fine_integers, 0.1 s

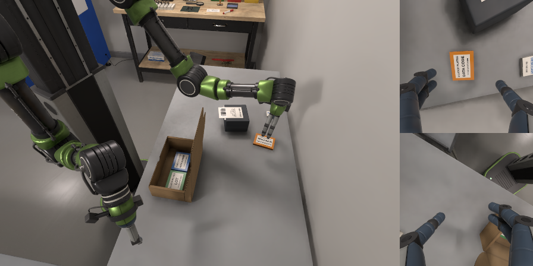R 419 -279 150, 0 0 -100, -81 58 0, 79, tips 0 -48 145, 12 48 147, -12 47 147. L 642 336 103, -1 -3 -100, 1 100 -3, 108, tips 0 63 145, 12 -62 147, -12 -62 146. Base. Camera 675 -351 753, -33 57 -75, 87 49 0
41947,-27941,14973,14356,-27923,15,7859,0,-4801,14515,1151,4788,14688,-1152,4748,14664,64171,33573,10258,-184,-31319,496,10795,0,6310,14526,1152,-6195,14676,-1151,-6195,14643,0,0,0

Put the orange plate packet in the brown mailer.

41967,-27941,14963,14359,-27927,15,7903,0,-4907,14511,1151,4789,14646,-1152,4721,14666,64078,32551,6666,1733,-31345,20,10843,0,6335,14521,1151,-6229,14669,-1152,-6228,14636,0,-5,-1
